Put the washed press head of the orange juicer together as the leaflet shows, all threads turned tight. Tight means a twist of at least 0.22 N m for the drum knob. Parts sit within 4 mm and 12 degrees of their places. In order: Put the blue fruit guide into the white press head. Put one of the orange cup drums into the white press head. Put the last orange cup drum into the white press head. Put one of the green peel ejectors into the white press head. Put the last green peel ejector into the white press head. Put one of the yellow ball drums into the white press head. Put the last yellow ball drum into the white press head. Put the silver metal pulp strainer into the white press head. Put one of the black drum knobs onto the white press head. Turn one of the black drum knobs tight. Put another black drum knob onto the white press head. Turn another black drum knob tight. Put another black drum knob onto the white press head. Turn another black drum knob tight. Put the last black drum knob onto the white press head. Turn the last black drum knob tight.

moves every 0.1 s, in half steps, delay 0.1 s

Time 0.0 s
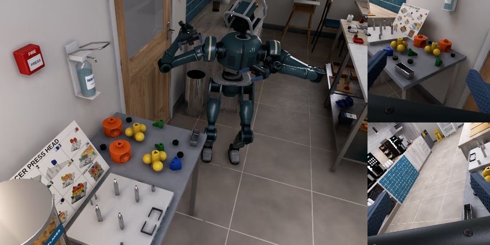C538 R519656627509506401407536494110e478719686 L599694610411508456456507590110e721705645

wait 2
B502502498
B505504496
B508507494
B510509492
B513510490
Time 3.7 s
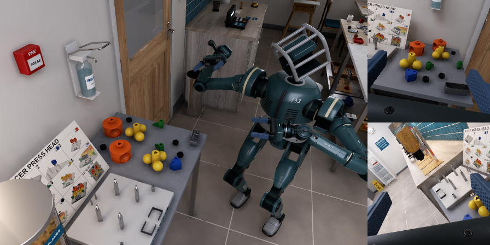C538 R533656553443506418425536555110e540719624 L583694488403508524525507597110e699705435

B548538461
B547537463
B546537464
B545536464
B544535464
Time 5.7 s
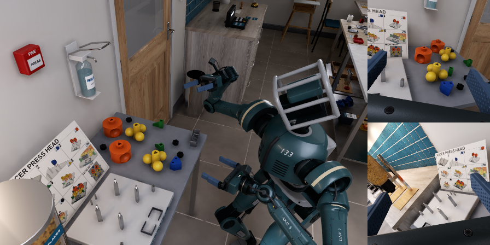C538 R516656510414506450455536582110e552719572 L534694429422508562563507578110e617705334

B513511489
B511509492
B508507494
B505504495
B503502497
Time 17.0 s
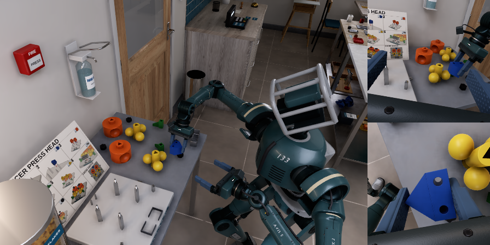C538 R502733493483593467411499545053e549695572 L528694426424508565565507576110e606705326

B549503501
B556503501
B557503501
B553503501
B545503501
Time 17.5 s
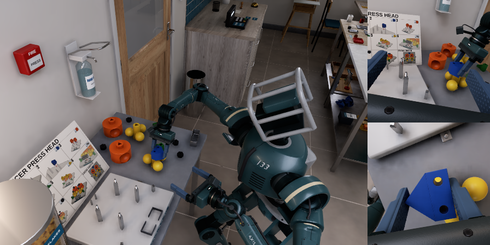C538 R476733481483593467410500545053e523695560 L502694414424508564565507576110e581705315

B531502501
B516501501
hold
hold
hold
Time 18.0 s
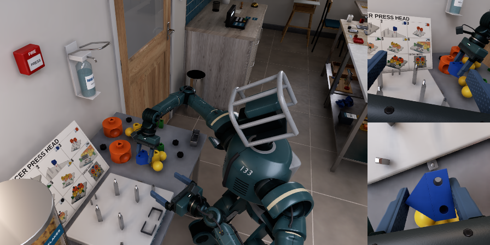C538 R465733475484593467410500544053e514695556 L492694409424508564565507576110e573705311

hold
hold
R499498499
R490486490
R475476477500498500500
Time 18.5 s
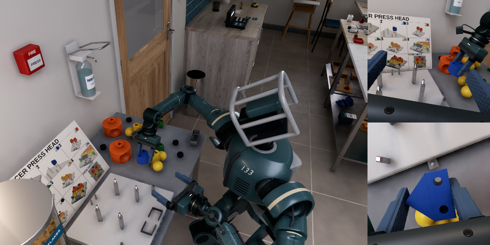C538 R465732475483593467410500544053e513695556 L492694409424508564565507576110e573705311

R456472459500496500500
R440472444500496500500
R430476434500496500500
R427480435501496501500
R427482435500496503500
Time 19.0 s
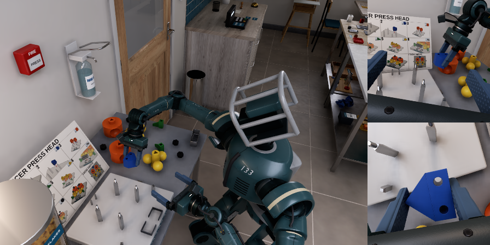C538 R449725460485593467409500541053e496695540 L492694409424508564565507576110e573705311

R426484433499494501500
R426490433499494501500e452488417 Le501500499
R426492433500496503500
R426494433500496503500
R427498435499496501500
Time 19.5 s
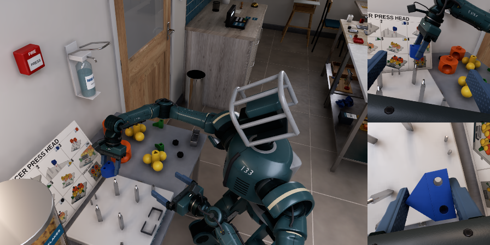C538 R429722442487593465407500536053e483693517 L492694409424508564565507576110e573705311

R434504441500496500500
R445508451501496501500
R461512466
R477514481
R490510493499500501500
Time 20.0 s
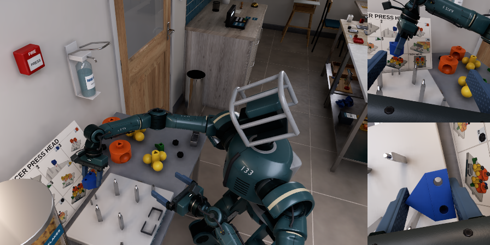C538 R417724430488593465406500534053e479692497 L492694409424508564565507576110e573705311

hold
hold
hold
hold
R501520501500498500500
R504540501
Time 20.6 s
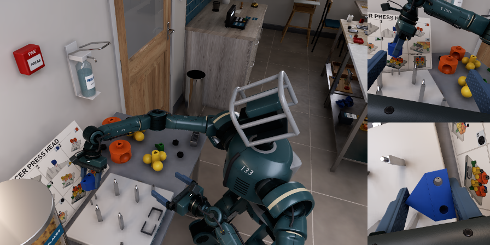C538 R416725430487593465406500534053e479693497 L492694409424508564565507576110e573705311

R504552501
R501550501
R501546501
R501542501
R501538501
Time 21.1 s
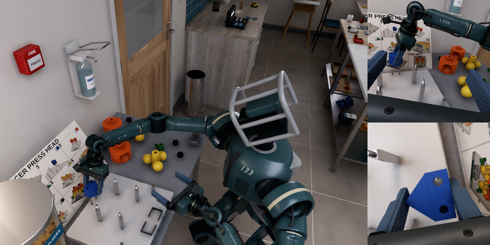C538 R417738430488593465406500533053e479699500 L492694409424508564565507576110e573705311

R500532500
R500526500
R500520500
R500518500
R500520500
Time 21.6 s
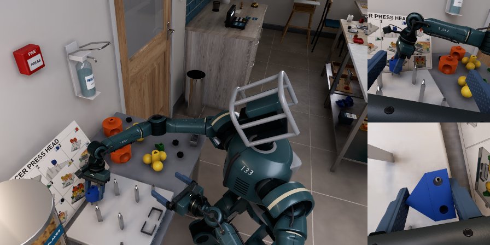C538 R417746430488593465406500533053e480702500 L492694409424508564565507576110e573705311

R501524499
R501528499
R500528500
R500524500500498500500
R500512500
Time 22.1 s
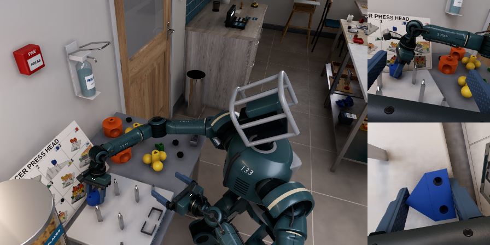C538 R417753430488593465406500533053e480705500 L492694409424508564565507576110e573705311

hold
hold
R500500500500500500515
hold
hold
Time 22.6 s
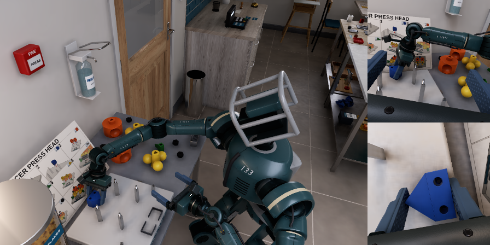C538 R417753430488593465405500532063e480706500 L492694409424508564565507576110e573705311

hold
R500490500
R500470500
R500452503500504500500
R500446508500508500500
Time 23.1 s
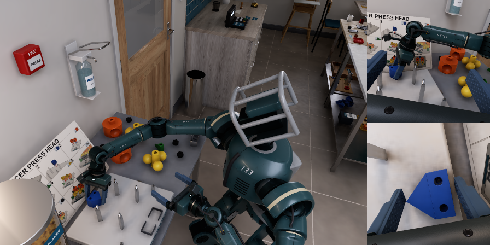C538 R417749431488593465406500533068e480703500 L492694409424508564565507576110e573705311

R501450528500518500500
R503452555499536501500
R507456578499552501497
R509462587497558503500
R509470590499560501500
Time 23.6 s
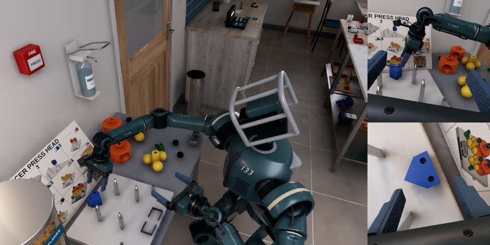C538 R418736444477592469420500560065e483698517 L492694409424508564565507576110e573705311

R509474593500560503500
R509476593500560503500
R510478594500562503500
R510480594500562503500
R512482593500560503500
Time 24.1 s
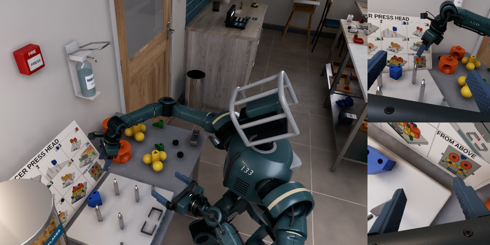C538 R421730469462591486464500593065e491695534 L492694409424508564565507576110e573705311

R513484594500560503497
R513486594500560503500e529490536
R513490594500562503500e527490533
R515494596501562501500e525496529
R516502589503556503500e523498525
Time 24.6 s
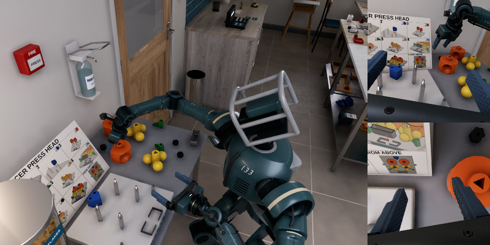C538 R424726494458590508520501598062e499694544 L492694409424508564565507576110e573705311

R514508579503550503500
R511512562501540501500
R507520539500524500500
R503518517501512501500
hold
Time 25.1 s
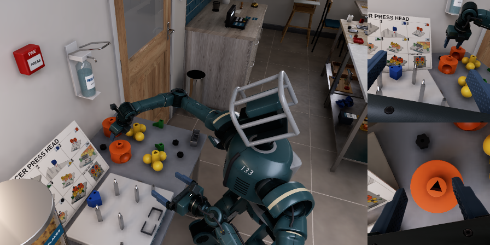C538 R427730511463590523553501585062e503694547 L492694409424508564565507576110e573705311

hold
R500500500
hold
R501510501
R503528503
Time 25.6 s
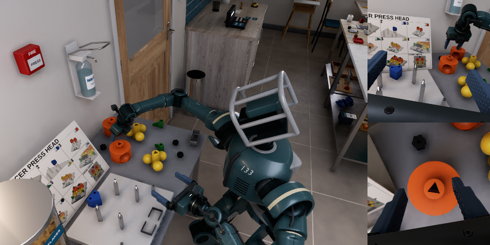C538 R427731511463590524554500584062e503695548 L492694409424508564565507576110e573705311

R503544503
R503550503
R501548501
R500544500
R500536500
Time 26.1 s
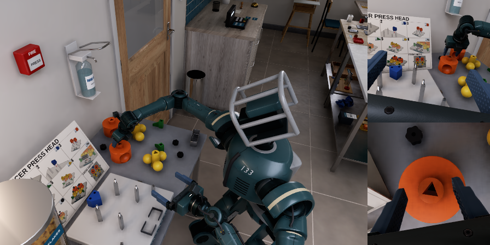C538 R427743512463590524554500584062e504697549 L492694409424508564565507576110e573705311

R501530501
R500520500
hold
hold
R500502500500498497460
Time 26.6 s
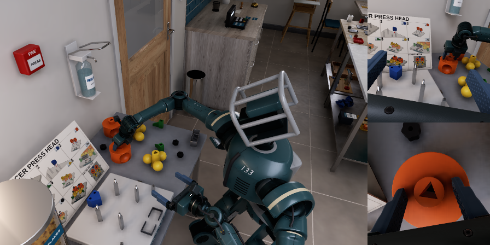C538 R427747512463590524554500584062e504698549 L492694409424508564565507576110e573705311

R500502500500498497460
R501502499500500500460
R501502501500502500460
R500502500500500500460
R499502499501500499490
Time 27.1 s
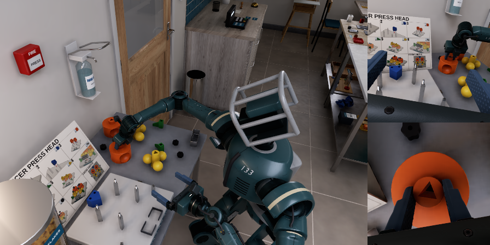C538 R428748512463590523554501584037e505698549 L492694409424508564565507576110e573705311

R499498499501500499490
R500480500501500499490
R499456499
R499432499
R499424499
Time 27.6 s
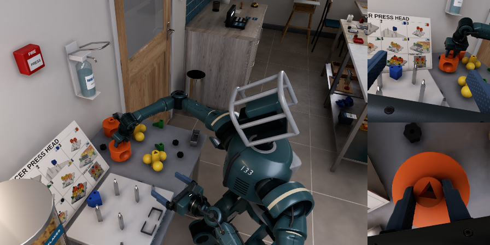C538 R427740512464590524554499584037e504697548 L492694409424508564565507576110e573705311

R499436499
R499458499
R500478500
hold
hold
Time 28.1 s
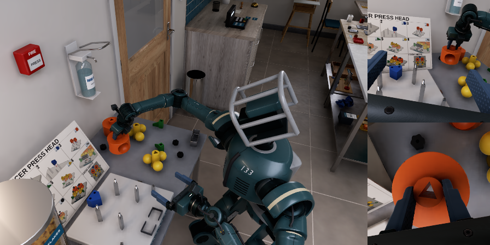C538 R427730512464590524554500584037e503695548 L492694409424508564565507576110e573705311

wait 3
R501498501
hold
R503498500
hold
hold
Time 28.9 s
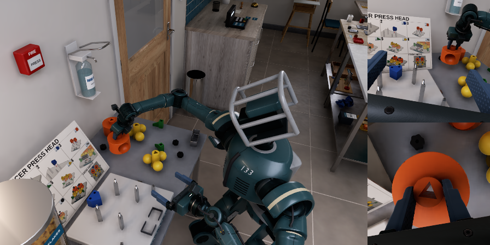C538 R428730512464590524554500584037e503695548 L492694409424508564565507576110e573705311

R501482484499490501500
R502466466499478501500
R504454440500462500500e493484490
R506452423500448500500
R507454413499442499500
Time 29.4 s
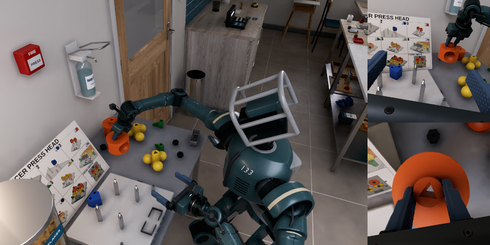C538 R429722501458590513530500595037e502692546 L492694409424508564565507576110e573705311

R508458412499440499500
R508462412499440501500
R510466411499440501500
R510466411499440499500
R511468412499440499500
